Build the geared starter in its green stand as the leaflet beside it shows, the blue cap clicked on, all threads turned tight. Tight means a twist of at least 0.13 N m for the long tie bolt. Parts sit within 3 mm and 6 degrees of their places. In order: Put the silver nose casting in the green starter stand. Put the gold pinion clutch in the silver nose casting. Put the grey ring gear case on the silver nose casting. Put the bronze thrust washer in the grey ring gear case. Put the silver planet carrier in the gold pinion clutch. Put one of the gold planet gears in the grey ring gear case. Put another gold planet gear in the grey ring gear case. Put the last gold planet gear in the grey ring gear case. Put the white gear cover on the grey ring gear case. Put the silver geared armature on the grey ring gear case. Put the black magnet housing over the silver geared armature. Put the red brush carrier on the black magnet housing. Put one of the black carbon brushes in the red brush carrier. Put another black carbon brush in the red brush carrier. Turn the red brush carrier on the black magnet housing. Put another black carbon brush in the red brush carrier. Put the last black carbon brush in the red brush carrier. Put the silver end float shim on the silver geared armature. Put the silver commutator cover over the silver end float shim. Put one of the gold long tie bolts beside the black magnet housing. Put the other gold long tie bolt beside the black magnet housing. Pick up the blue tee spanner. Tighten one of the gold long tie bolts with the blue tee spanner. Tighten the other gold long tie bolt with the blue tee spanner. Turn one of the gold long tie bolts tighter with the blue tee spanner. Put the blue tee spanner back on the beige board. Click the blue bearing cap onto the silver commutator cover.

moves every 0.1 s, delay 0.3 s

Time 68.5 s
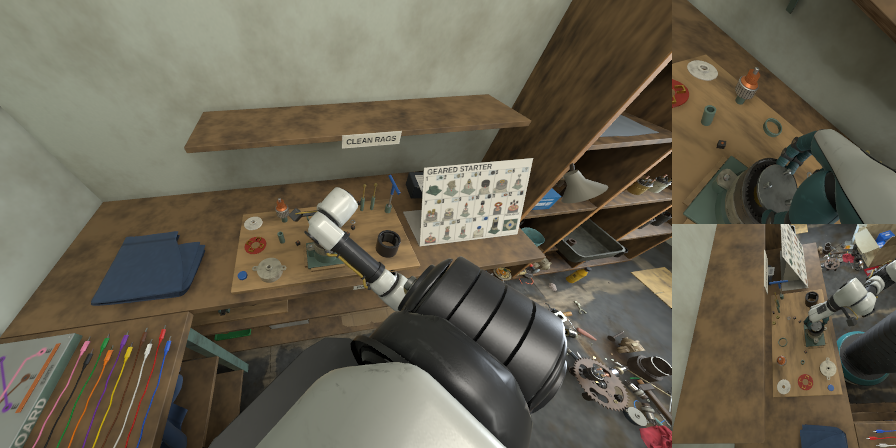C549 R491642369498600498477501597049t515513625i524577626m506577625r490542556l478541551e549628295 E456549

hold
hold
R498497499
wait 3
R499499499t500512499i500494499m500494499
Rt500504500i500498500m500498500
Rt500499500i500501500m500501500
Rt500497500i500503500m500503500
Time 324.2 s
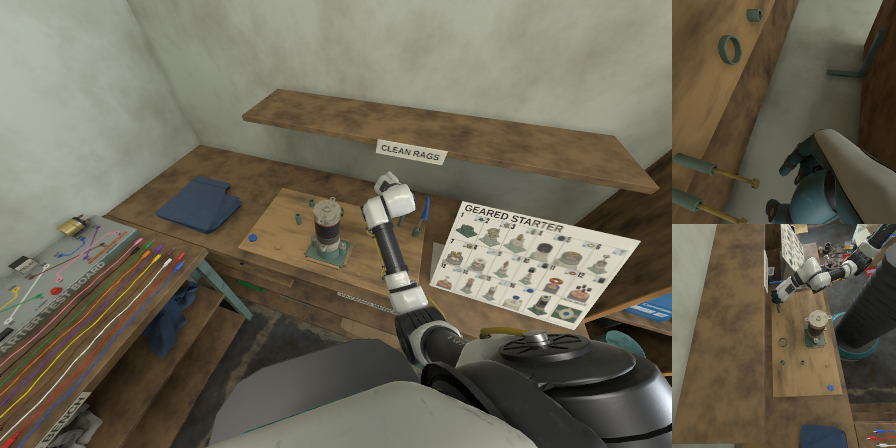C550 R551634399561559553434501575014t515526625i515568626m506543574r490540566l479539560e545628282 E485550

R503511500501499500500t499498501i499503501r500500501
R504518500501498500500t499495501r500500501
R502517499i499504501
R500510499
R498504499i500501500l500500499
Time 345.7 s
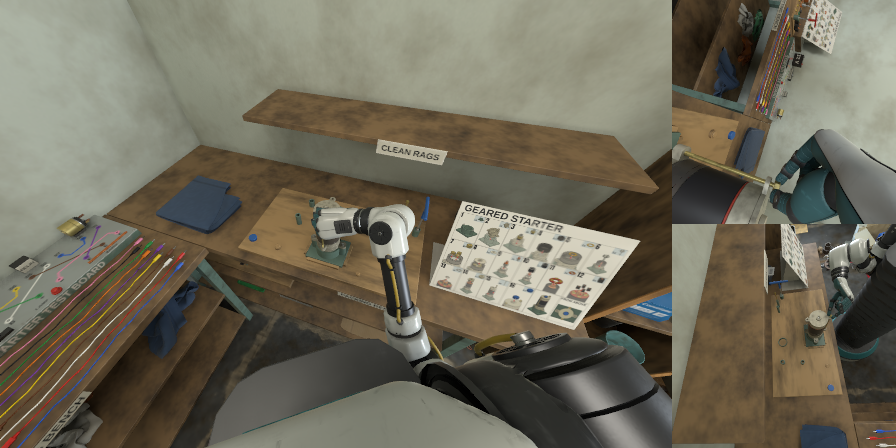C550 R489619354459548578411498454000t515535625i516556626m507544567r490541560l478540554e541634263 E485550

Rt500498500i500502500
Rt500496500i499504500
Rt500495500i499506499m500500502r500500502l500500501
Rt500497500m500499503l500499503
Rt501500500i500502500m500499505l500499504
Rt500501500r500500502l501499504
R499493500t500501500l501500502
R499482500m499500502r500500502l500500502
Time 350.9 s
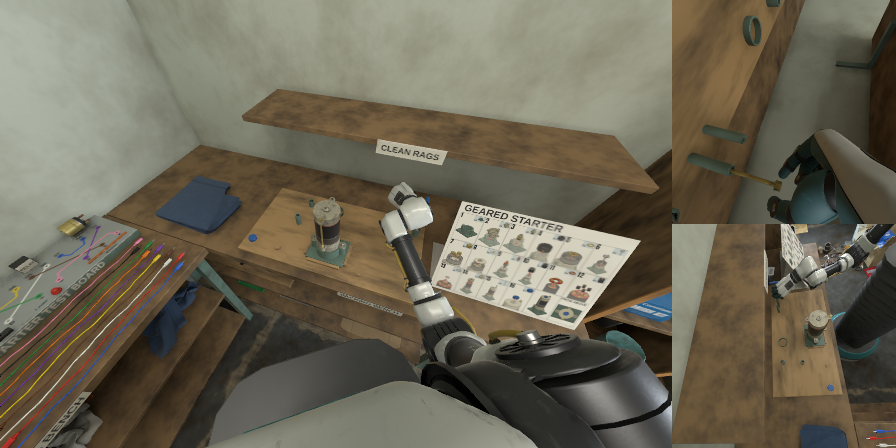C550 R563642396561558554433500574013t515527625i515566626m506544574r490540566l479539559e558629277 E485550

hold
Rt500506500i501492500
Rt500505500i501493500
Rt500505500i501493500
Rt500502499i500496498
Rt501506498i501492497m500500499r500500499l500500499
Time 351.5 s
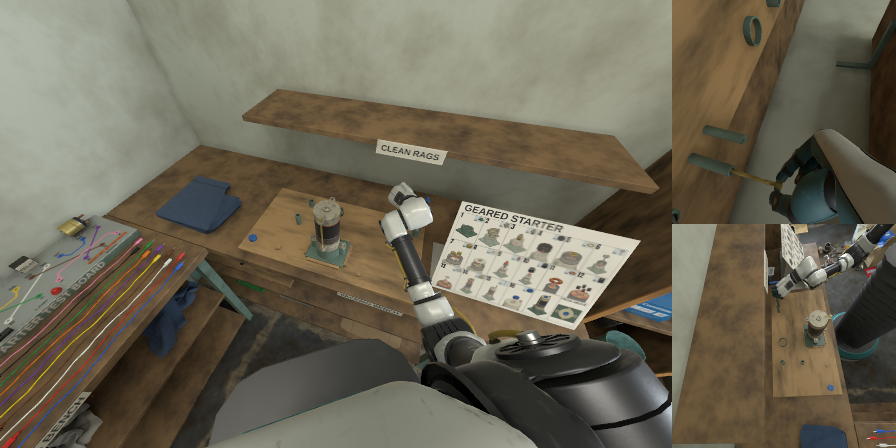C550 R563642396560558554433500574002t515534625i516558626m506544574r490540566l479539559e558629277 E485550

Rt502511496i502489495m500500497r500500497l501500497
R500493499t502512496
R499484499t501512496i502489496m500500497r500500497l501501497
R499476499t500509497i501491497m500500497r500500497l501500497
R498472498t500508497i501491497m500500497l500500498
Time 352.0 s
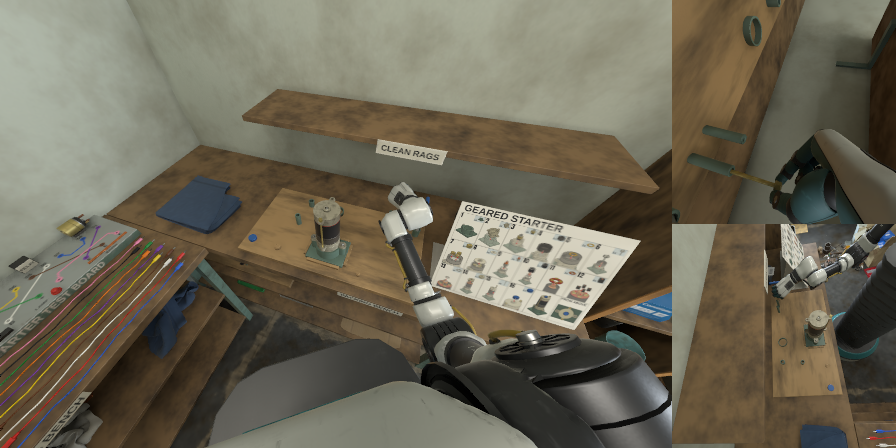C550 R563641396561558554433500574000t515536624i516554625m506544572r490540564l479539558e558629277 E485550

R498469499t501505499m500500497r500500497l500500498
R499463499t500500501i500500501m500499505r499500505l500500505
R497457498500492500500i500500501
R494453496500480500500t500502501m500500505
R489454493500470500500t500504501
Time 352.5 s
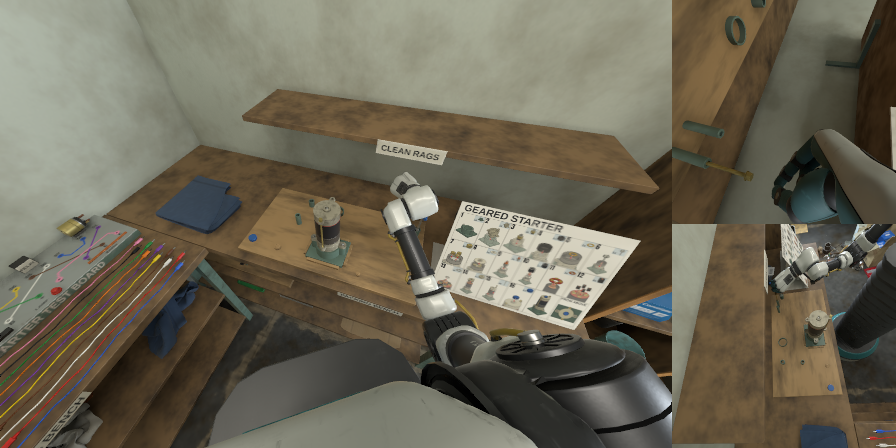C550 R563630396560558554433500574000t515540623i517551624m506544568r491540560l479539554e559627280 E485550

R488462492500469500500t500501499i500498499
R491480494500480500500t501506498i501492498m500500499r500500499l500500499
R495493498t501505498i501494498m500500497r500500497l500500498
Rl500500497
Rm500500497r500500497
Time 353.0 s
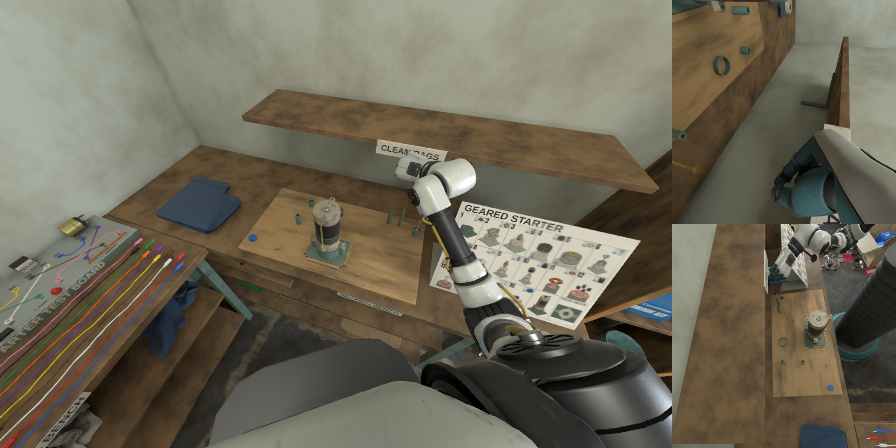C550 R558610395537558573411501545000t515540625i517552626m506544574r490540566l479539559e578618283 E485550

Rm500500497r500501498l500501498
Rr500501498
R500501499t501504499
R502514498497501502500t500500499i500501500m500500501r500500501l501500500
R504528498493501504500t500492500i499509501m500500504r500500502l500500502
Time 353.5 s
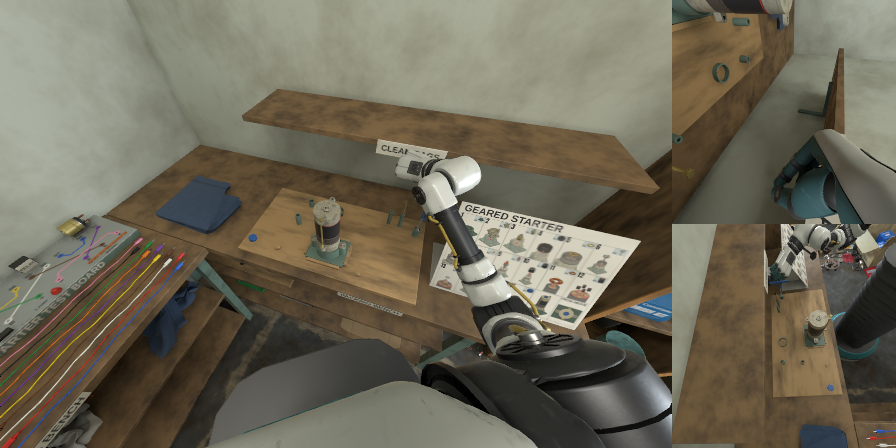C550 R558609395534558574409500542000t515540624i517551625m506544569r490541561l478540556e582616283 E485550

R506537498491502504500t500487500i499515500m500500505r500499505
R506538499491502504500i499513500m500500504r500499503
R506538499491502505500i499508500r500500502l500500502
R506535499491502505500r500500501
R504523498494501503500
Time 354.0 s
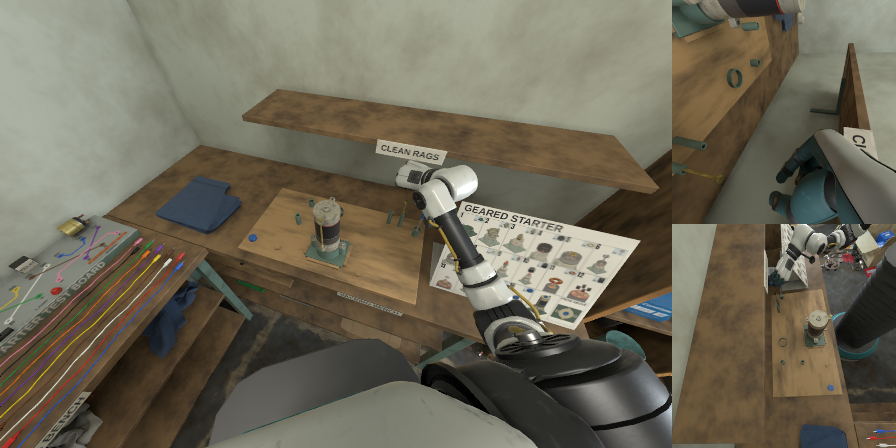C550 R560622394533566567410500544007t515531624i516562626m506544573r490540565l478540557e583617282 E485550

Rl501499501
hold
hold
hold
hold
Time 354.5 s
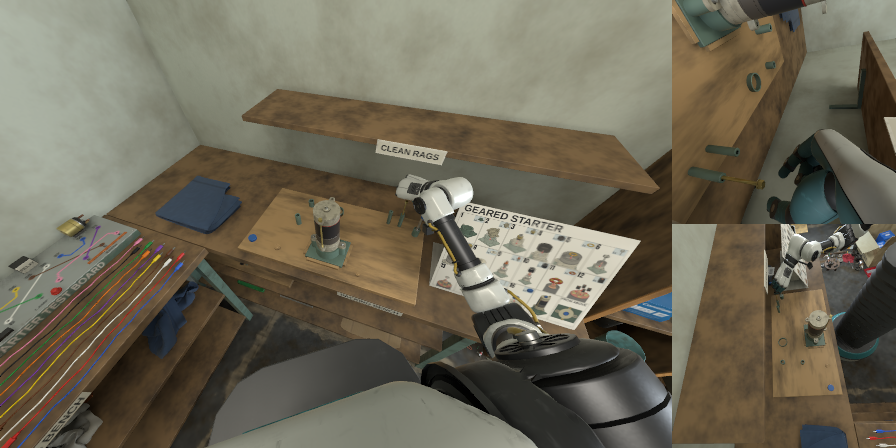C550 R562634393530574560411500546013t515527624i515566626m506544574r490540566l479539560e582618280 E485550

R499498500
Rt500501500
R499498500
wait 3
R500508502500501500500
R501516505500502499500
R500519504
R499514501
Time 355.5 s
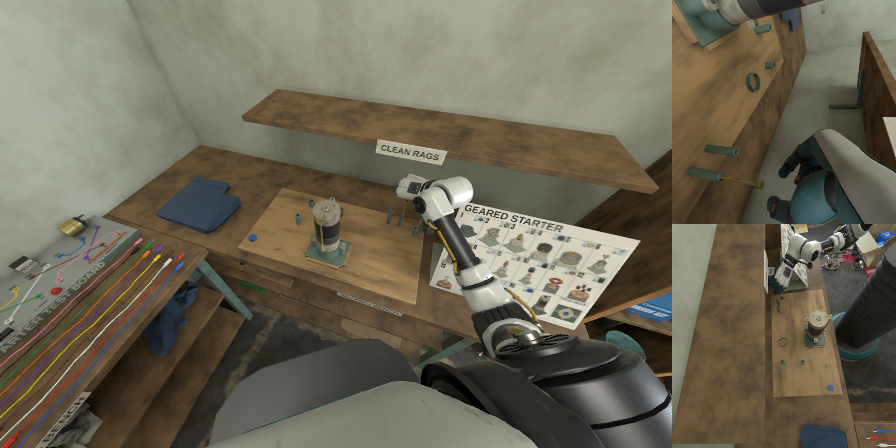C550 R562635394531574559411500546013t515527624i515566626m506544574r490540566l479539560e581618281 E485550

R499507499
hold
hold
Rt500505500i500494500
hold
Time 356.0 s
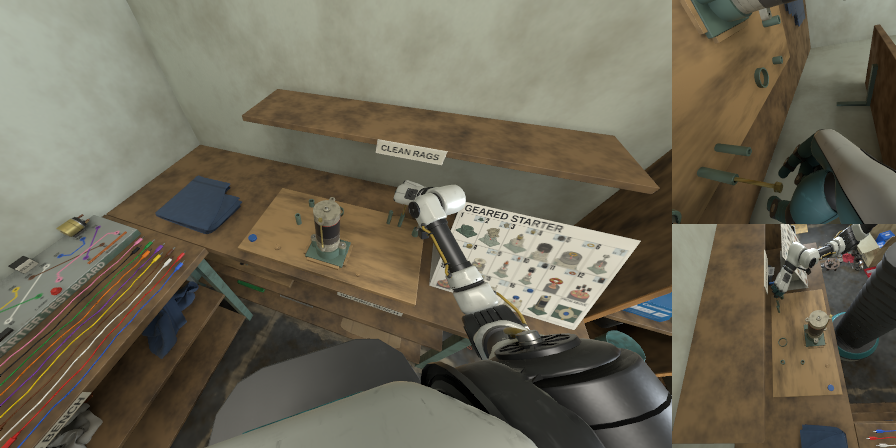C550 R562641395532574559412501547013t515527624i515566626m506544574r490540566l479539560e578620280 E485550

Rt500505500i500494500
Rt500505500i501494500
Rt500504500i501494500
Rt500505500i501494500
Rt500503499i500496498
Rt501507497i501491496m500500498r500501498l500500498
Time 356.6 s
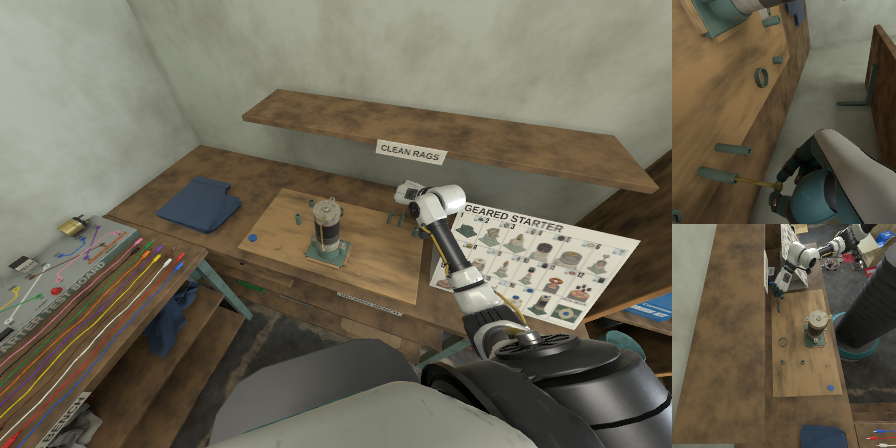C550 R562641395532574559412501547002t515534625i516559626m506544574r490540566l479539560e578620280 E485550

R499498499t501511496i502489495m500500497r500500497l501500497
R499490499m500500497r500500497
R499480499m500500497r500500497l501501497
R499472499t501512497m500500497r500500497
R499471499t501508497i501494498m500500497r500500497l500500498
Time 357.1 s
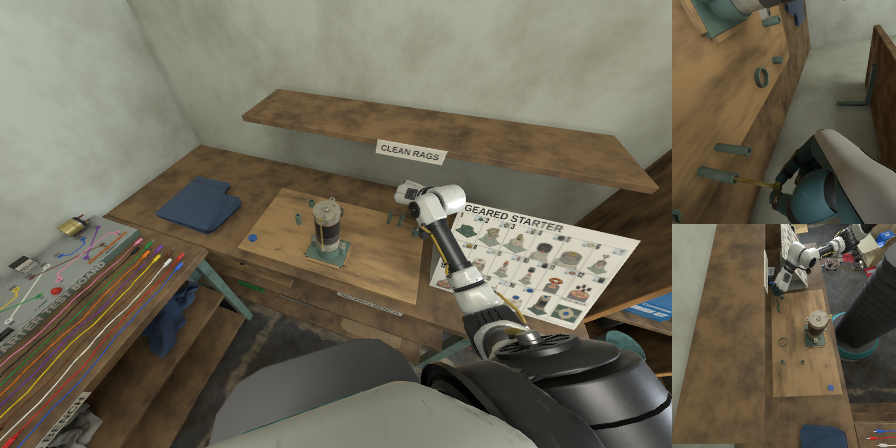C550 R562641395532574559412501547000t515535624i516556625m506544573r490540564l479539558e578620280 E485550

R498465499t501505498i501496499m500500497r500500497l500500498
R496459498500499500500m500500497r500501498l500501498
R485454495500495500500t500505499l500501499
R472455492500490500500r500502500
R462456489500486500500
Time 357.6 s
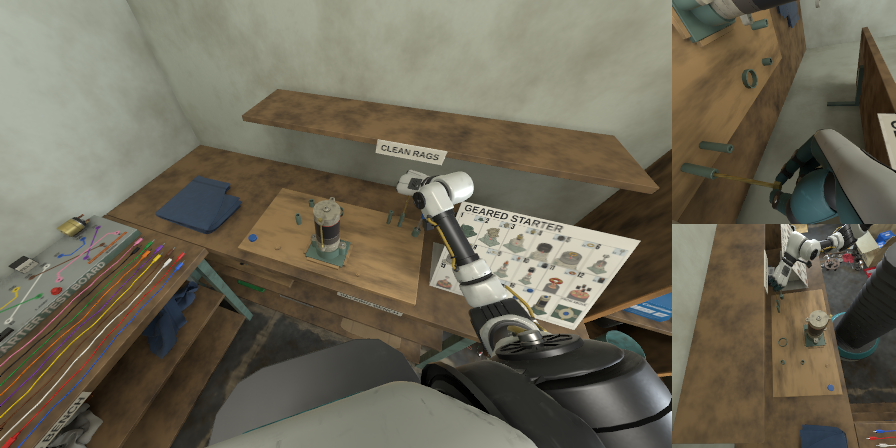C550 R562627395532574559412500547000t516535624i516556626m506544568r490540560l479540554e582615284 E485550

R458460487500484500500
R455461487500483500500t501506498i501493498
R454462487499482500500t501508498i501492498r499500499
R454462487499482500500t501509497i501491497m500501498r499500498l500500499
R456463487500481500500t501507498i501492497
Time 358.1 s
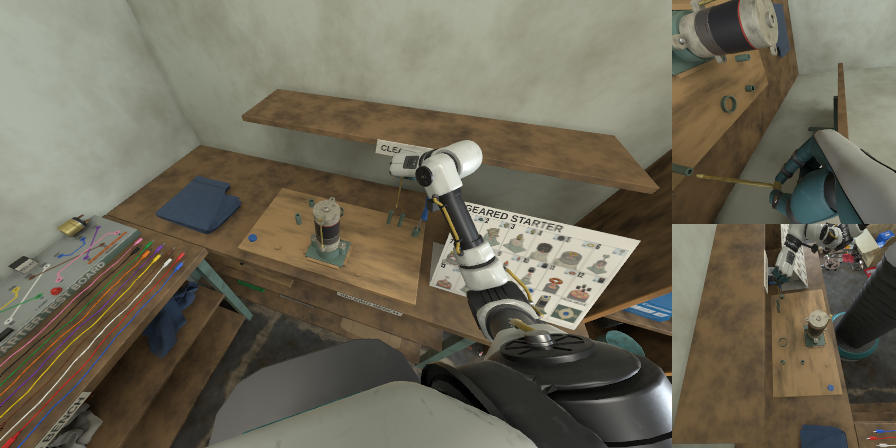C550 R548608391521574564405500531000t515535624i516556626m506544566r490542559l479541553e579613291 E485550

R456466488500480501500t501508498i501491497r500501498l500501499
R458469488500479501500t501507498i501493498r500501499
R461476489499479500500t501509497i501492497m500500499
R465481490500480500500t500508498i501493498
R468486491500480500500t500506498i501494498
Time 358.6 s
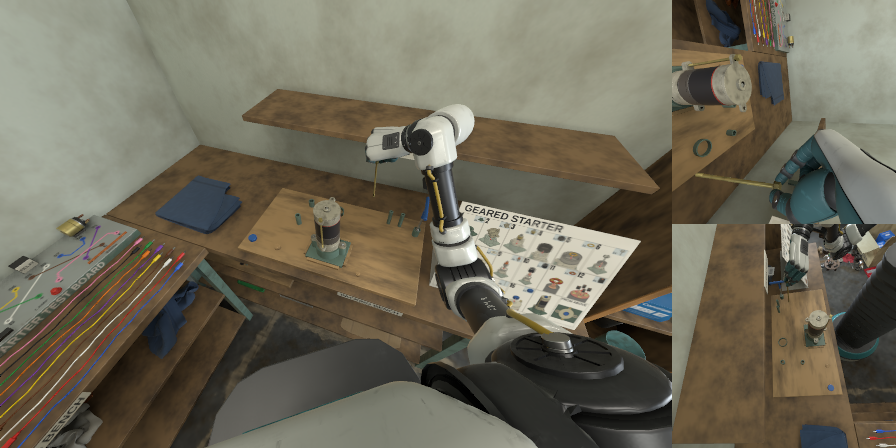C550 R526591385500574567400501499000t516535624i516556626m506545564r490542557l478541552e564610304 E485550

R472490492500480500500t500505499i501495499m500499501
R474493492500479500500i501495498m500499502r500499501l501499501
R476497493500479500500i501494498r500499502
R477505494500481500500m500500502l501499502
R480512494499484500500i501495498
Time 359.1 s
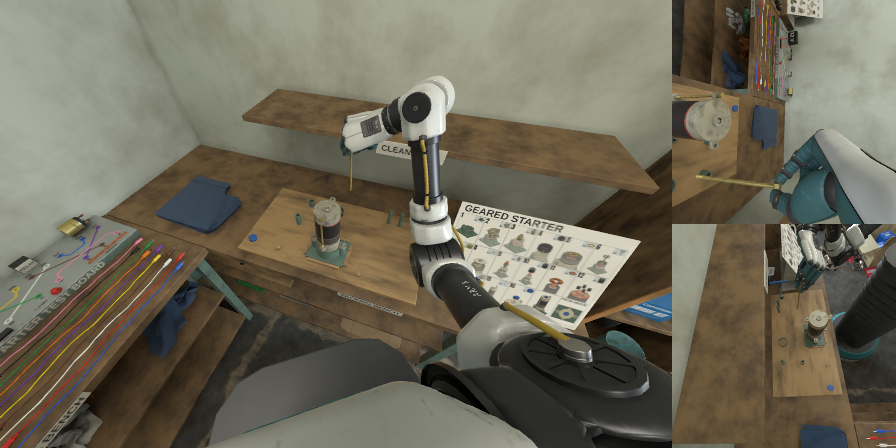C550 R508582381477574563407501464000t515535624i516556626m506545564r490543557l478542552e551604313 E485550

R488509496499490501500l500500501
R495503497
hold
hold
hold
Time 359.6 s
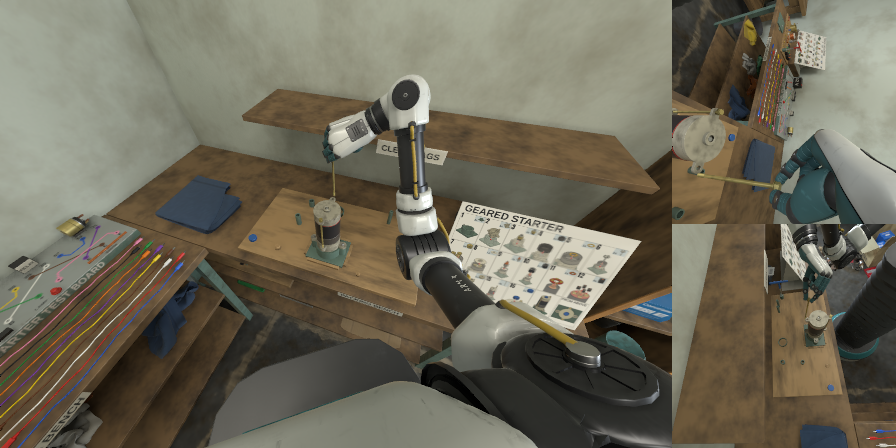C550 R497585378459574553421500438000t515535625i517556625m506544567r490542559l479541554e545602315 E485550

hold
hold
hold
R500499498
R500499498499500501500
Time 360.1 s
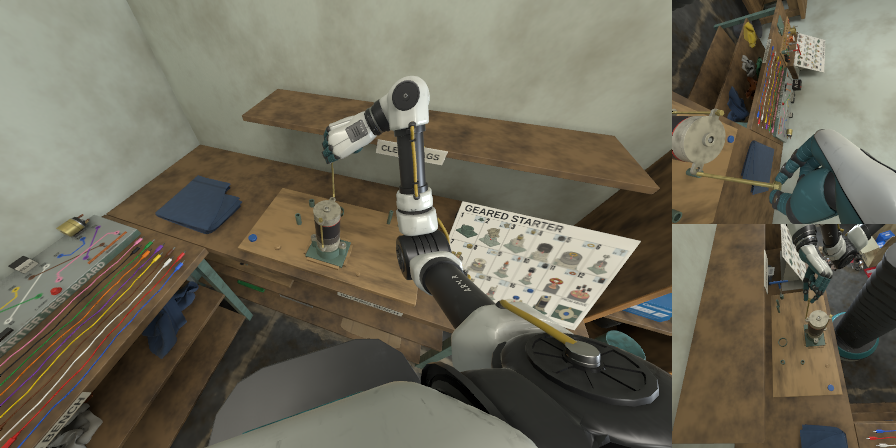C550 R497585378458574552422500438000t515535625i517556625m506544567r490542559l478541554e545602315 E485550

R500500499498500502500
R500500500497500502500
hold
hold
Rt502506498i500495499
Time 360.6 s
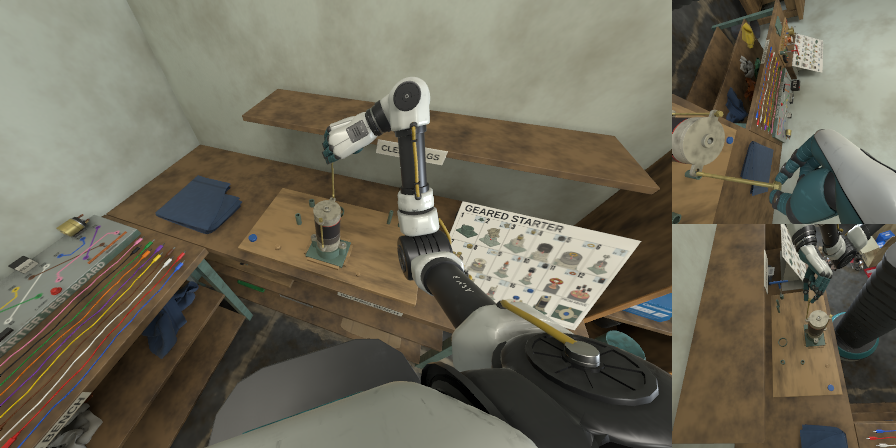C550 R497586378457574551422498438000t515535625i517556625m506544567r490542559l478541554e546602315 E485550

hold
R499498498
hold
hold
Rt500504499
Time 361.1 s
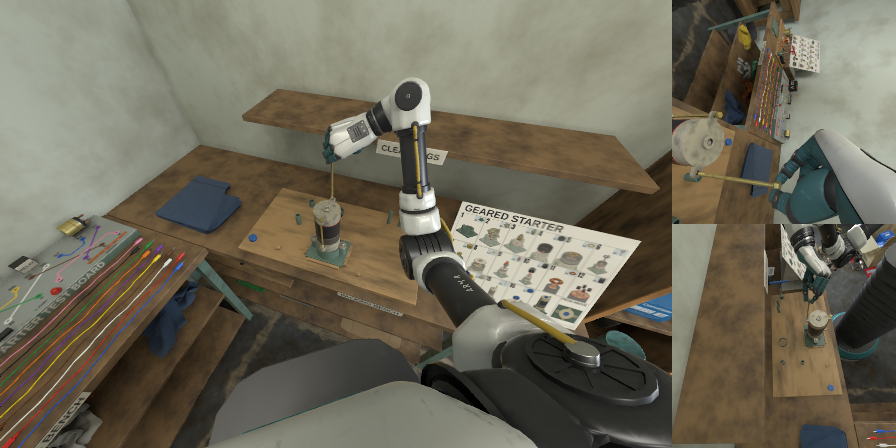C550 R497586378457575550422496438000t516536624i516557626m506544567r490542559l478541554e547602315 E485550

R500498498
R500500498
R499501498
R499502498
R499502499
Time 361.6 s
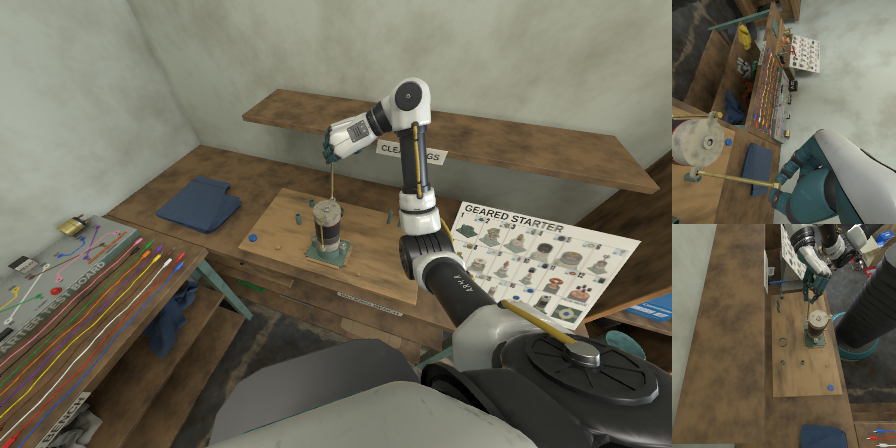C550 R497586378457575550422496438000t517535624i516557626m506544567r490542559l478541554e547602315 E485550

R499502499
hold
Rt499505498
hold
hold
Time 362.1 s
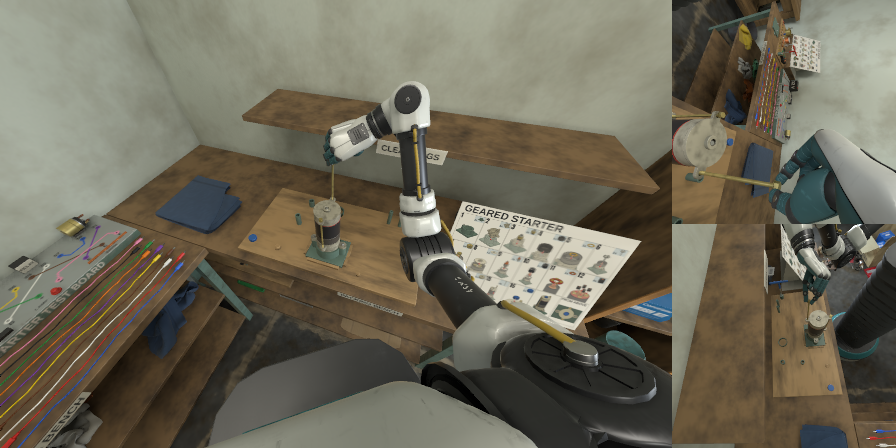C550 R498588378457575550422496438000t516535624i516557626m506544567r490542559l478541554e547603314 E485550

R499504498
R499510498
R499517498
R499519499
R499522499
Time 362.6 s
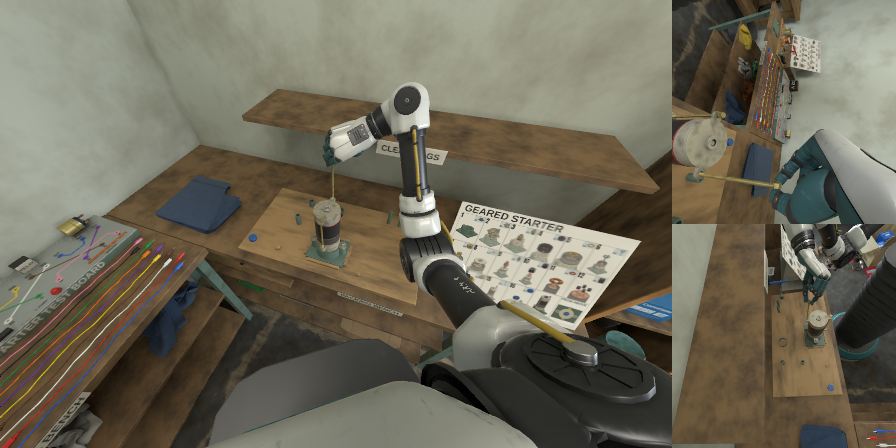C550 R497589378457575550422496438000t516535624i516557626m506544567r490542559l478541554e547604313 E485550

R500522499
R500523499
R499522499
R499523498
R499523498
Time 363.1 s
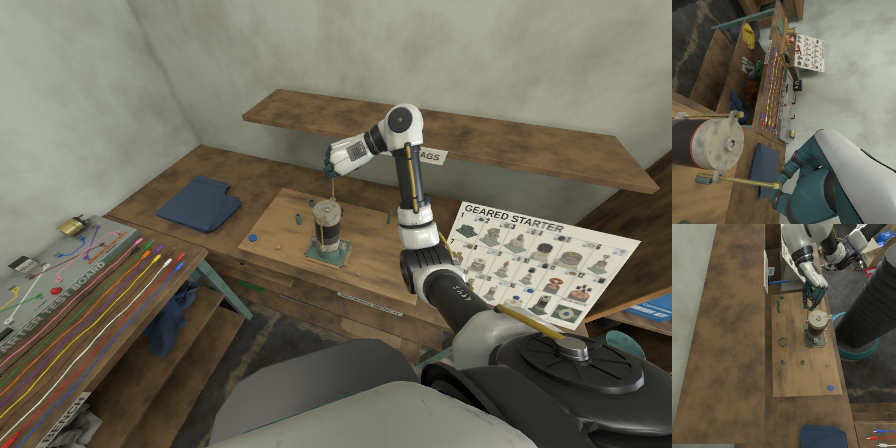C550 R497599378457575550422496438000t516535624i516557626m506544567r490542559l478541554e548609309 E485550

R499522499
R499520499
R499516499
R499511499
hold
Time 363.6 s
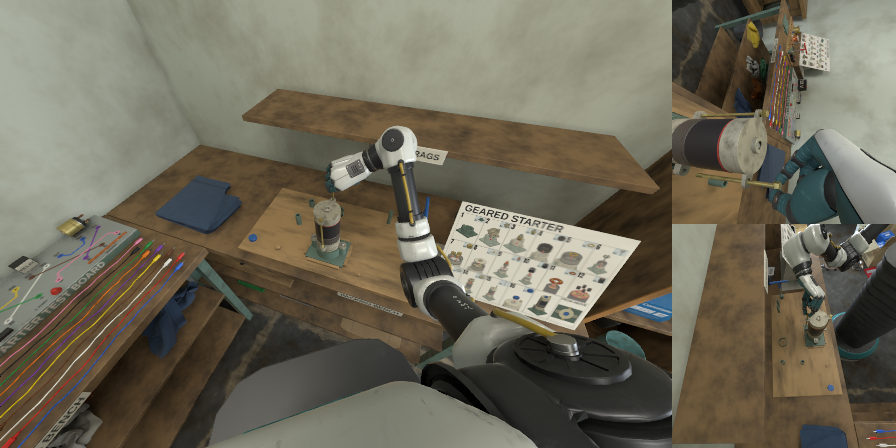C550 R497613378457575550422496438000t516535624i516557626m506544567r490542559l478541554e548614304 E485550

R499500498
hold
hold
hold
R500499499500500501500
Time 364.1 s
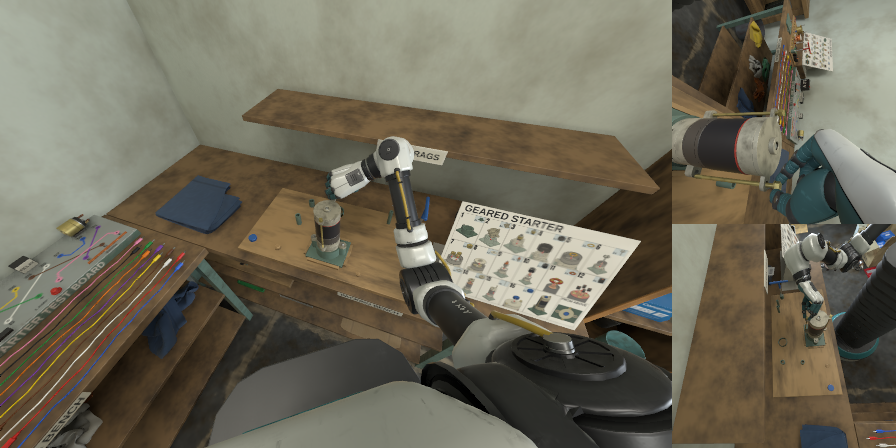C550 R497617378457575550422496438000t515535624i516557626m506544567r490542559l478541554e548615302 E485550

R500499499499500502500
R500499499498500502500
R500499500498500502500
R499499500499500502500
R500499499499500502500
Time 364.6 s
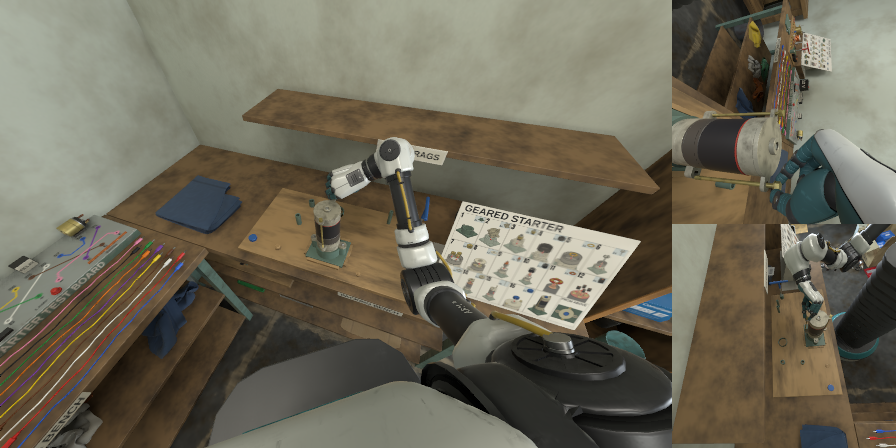C550 R498617378456575550422495438000t515535624i516557626m506544567r490542559l478541554e549615302 E485550

hold
hold
hold
R498499498
hold
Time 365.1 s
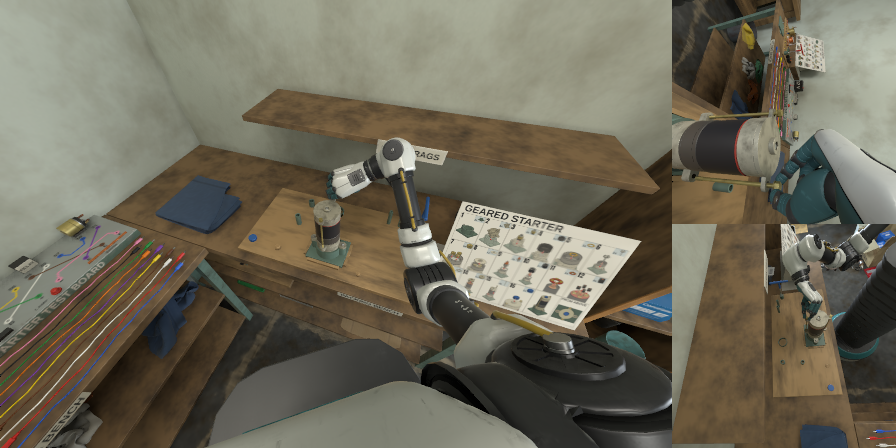C550 R498617378453575548422490438000t515535624i516557626m506544567r490542559l478541554e550615302 E485550

hold
R499499498t499504499i501494498
R500500498
R500501498
hold
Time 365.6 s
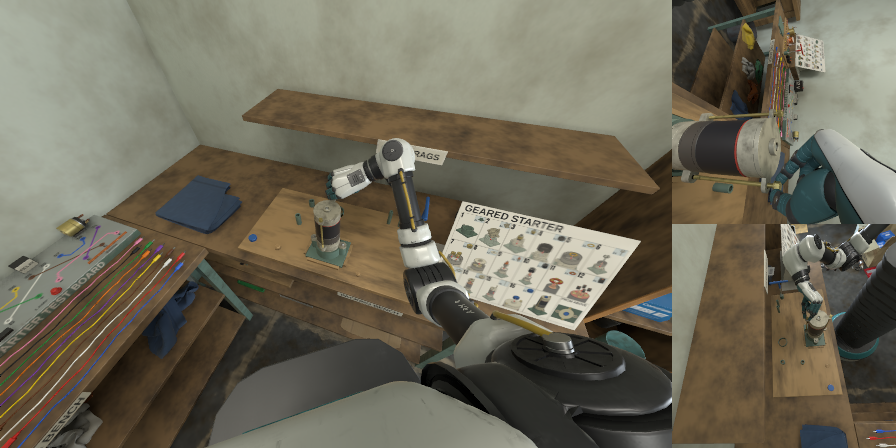C550 R497618378453575548422490438000t515535624i516557626m506544567r490542559l478541554e550615302 E485550

R499500499
R499500499t501505499
hold
Rt502506499i501494498
Rt502508498i501492497m500500499r500500499l501500499
Rt502509498i501491497m500500498r500501498
R499499499t503510497i502490496m500500497l500501498
R499498499t503511496i502489496r500501498
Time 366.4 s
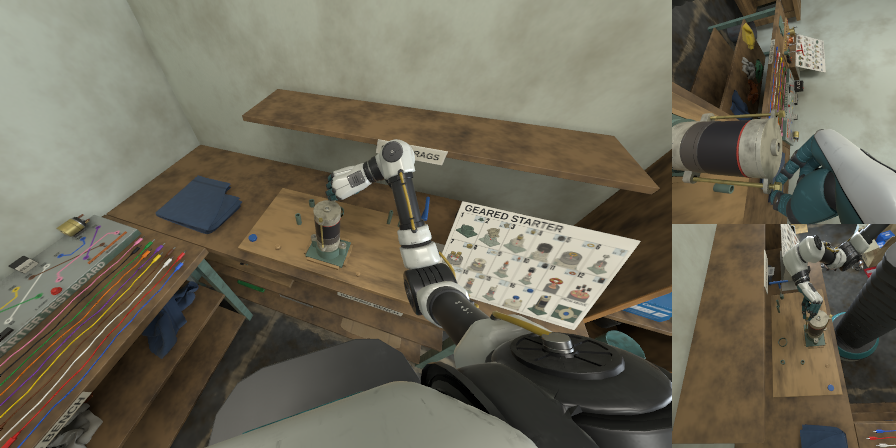C550 R497618378453574548422490438000t514535624i516556625m506544566r490542559l479541553e550615302 E485550

R499497499499500501500m500501498
Rt502509497i501490497l500500499
R500497499499500502500t502505499i501494498
R500497499500500502500t501503499i501494498m500499501r500500501l501500501
R500498498500500502500m500499503l501499502
Rt500505499r500499502
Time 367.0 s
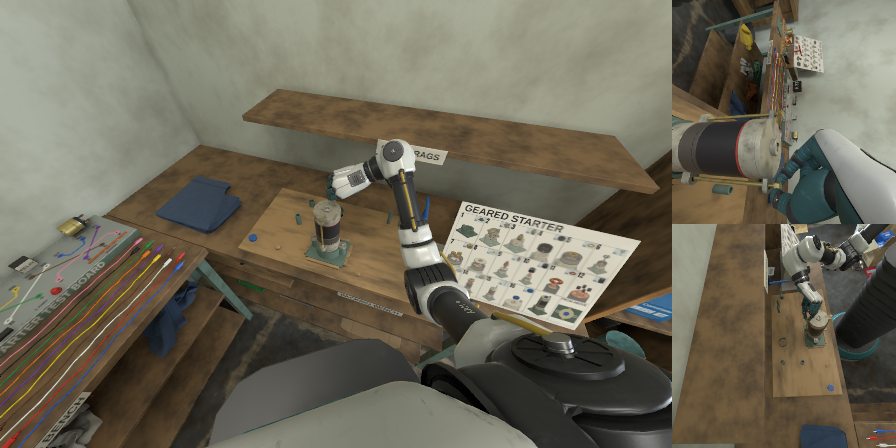C550 R497618378452574547422489438000t515536624i516556626m506545563r490543557l478542551e550615302 E485550

hold
hold
R499498499500500499500
R499498499501500498500
R498498498502500497500
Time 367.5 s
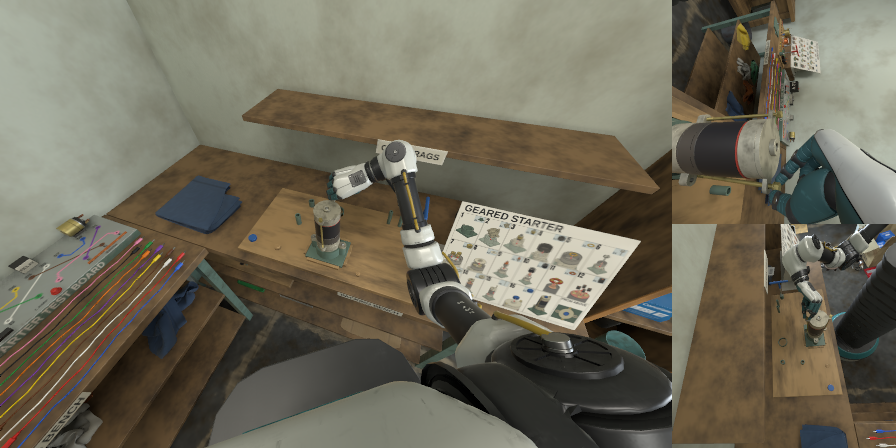C550 R497618377451574547422487438001t515534624i516556625m506544566r490542559l479541553e552615302 E485550

R498497498502500497500
R498497498501500497500
R498497498501500497500
hold
R499498499
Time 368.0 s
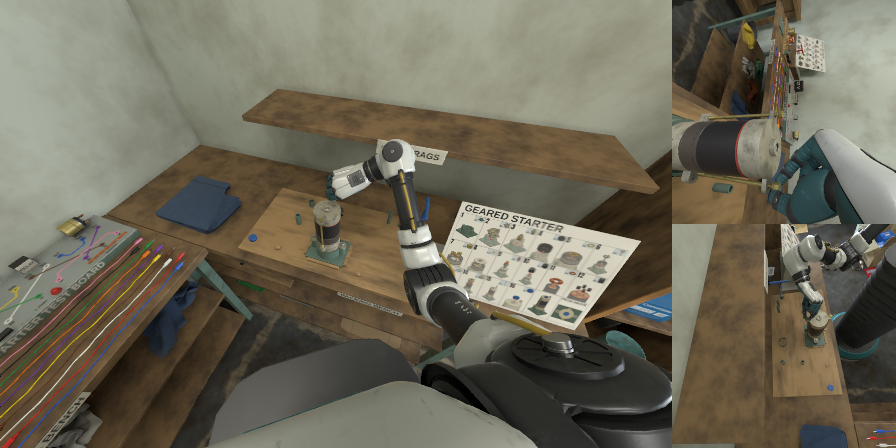C550 R497618377454574548422491438001t515534624i516556625m506544566r490542559l479541553e550615302 E485550

hold
hold
hold
R499499498501500499500
hold
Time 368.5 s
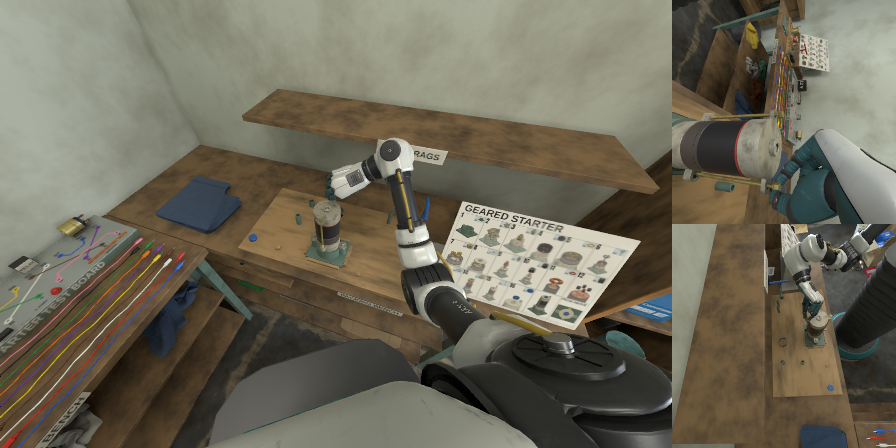C550 R497617377455575548422493438001t515534624i516556625m506544566r490542559l479541553e549615302 E485550

R499499498502500499500
hold
hold
hold
R499499500
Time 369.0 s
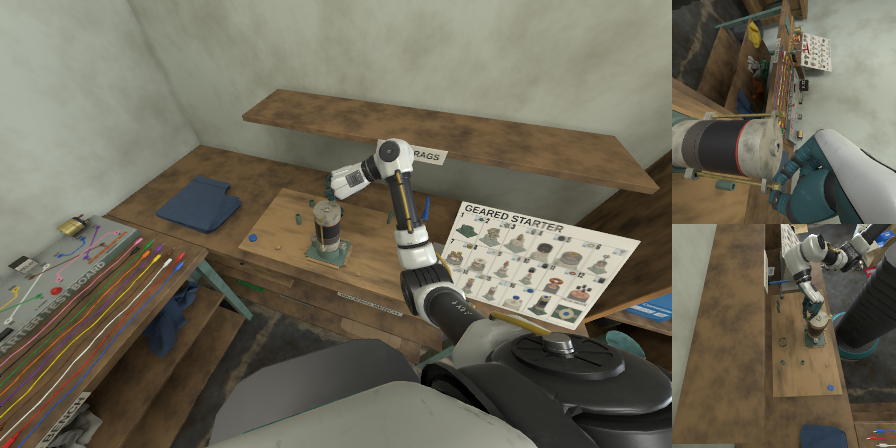C550 R497618377456575550422495438001t515534624i516556625m506544566r490542559l479541553e548616302 E485550

Rt501506498i501496499m500500501r500500501l500500501
R499500499
Rt500505498i501494498
R500500498
R500499499
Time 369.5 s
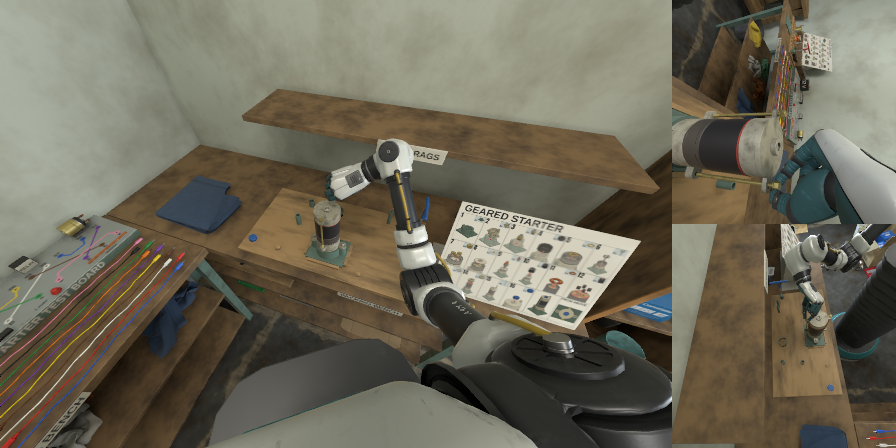C550 R497618378456575550422495438000t516535624i516557626m506544566r490542559l478540554e548616302 E485550

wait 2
Rt500502500i500497499
Rt500499500i500499500
Rt500498500i500502500
Rt500496500i500503500
Rt500497500
Rt501500500
Rt500501500
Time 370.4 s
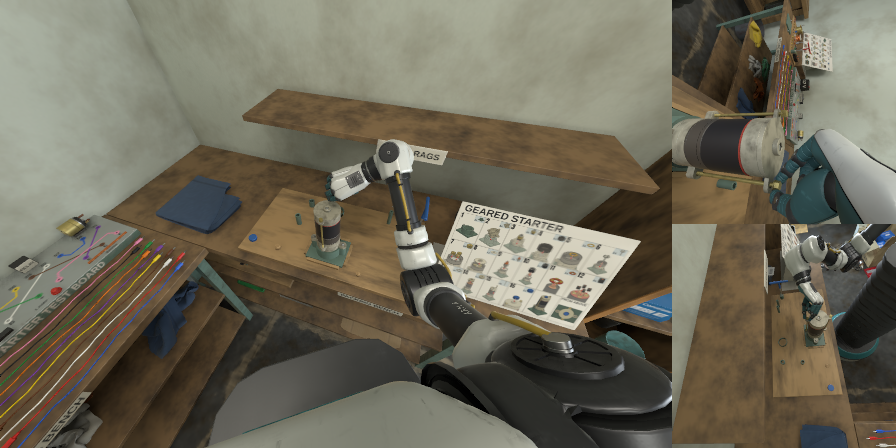C550 R497618378456575550422495438002t515534624i516558626m506544567r490542560l478541554e548616302 E485550

Ri500502499m500499503r500500502l500500502
R499492498t499499500m500498504
R499481498i499502500m500499504
R499478498m500499503r500500502l500500502
R499486499m500500502
Rm500500502r500500502
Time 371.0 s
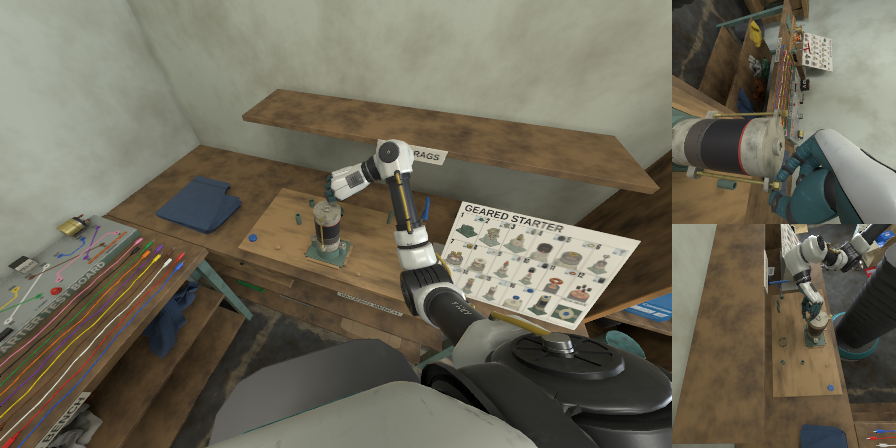C550 R497618378456575550422495438005t515533624i516561625m507543570r490542561l478540555e548616302 E485550

Rm500501502r500500502l500500501
hold
R501499498500501500500t500493501i500506500r500499501
R512502499499508499500t500490501i500510500r500499501
R525505500497515499500l501499501
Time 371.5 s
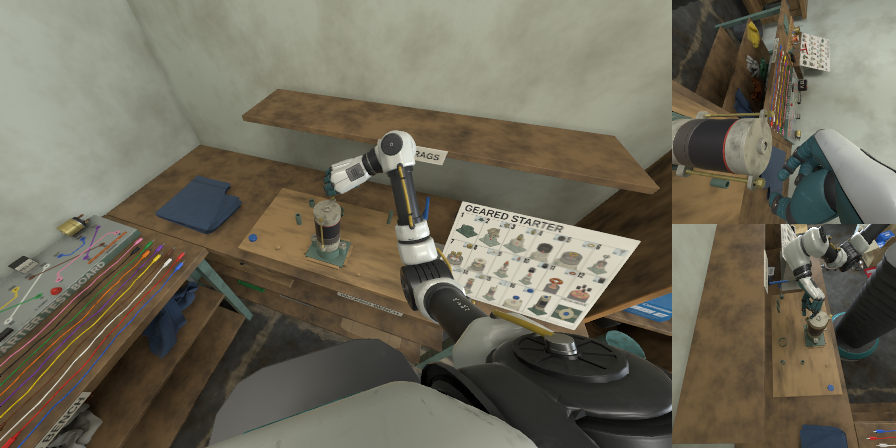C550 R497613378456575550422495438006t515532624i515563626m507543574r490542564l478540558e548614304 E485550

R533506501496519500500r500499501l501499502
R535507501496520500500l501499501
R534507501496520500500
R532507502497519500500
R532507502497519500500
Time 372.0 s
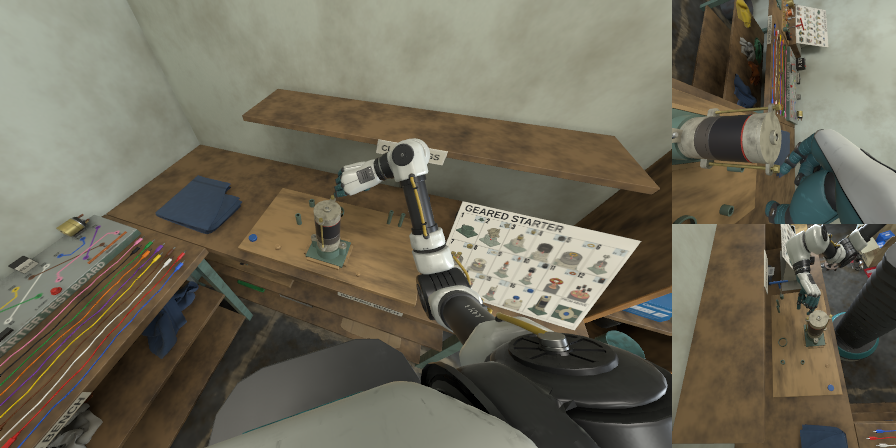C550 R508615378467577554411493456021t515522625i515572626m507543574r490540566l479539559e557616300 E485550

R532507502496519499500
R533507501496520499500
R533507502496520499500
R533507502496520500500
R533507503496519500500
